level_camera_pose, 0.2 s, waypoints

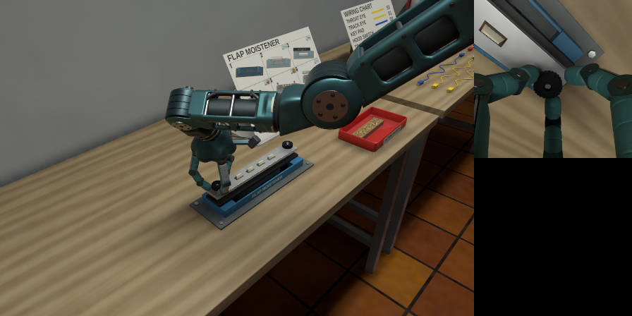R -71 512 638, 0 100 0, -55 0 -84, 30, tips 0 -25 152, 19 11 152, -20 11 152. Base. Camera 590, -3 56 83, 100 5 0
R482628409500600500445500416030t500500500i500500500m500500500 B500500500

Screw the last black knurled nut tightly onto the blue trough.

R482628407500600500460500408048t500489499i511506500m489506500
